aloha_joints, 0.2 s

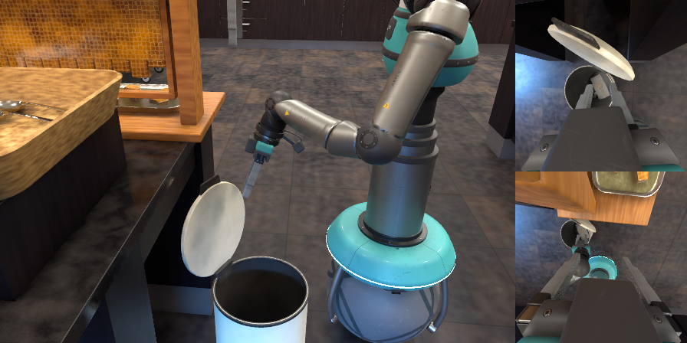R joints 105 11 -89 75 -76 98 -115, 439 22 930, 0 0 -100, 0 -100 0, 80. L joints 17 21 -43 99 7 -90 47, 403 129 573, 33 17 -93, 12 -98 -14, 32. Torso joints 96. Camera 271 1040 1116, 10 -88 -47, -99 -11 0
[0.304, 0.366, -0.749, 1.721, 0.118, -1.563, 0.828, 0.40, 1.841, 0.190, -1.558, 1.303, -1.330, 1.702, -2.010, 1.00, 0.096]

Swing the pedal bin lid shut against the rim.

[0.430, 0.247, -0.784, 1.632, 0.088, -1.655, 0.806, 0.20, 1.841, 0.190, -1.557, 1.303, -1.330, 1.701, -2.010, 1.00, 0.096]
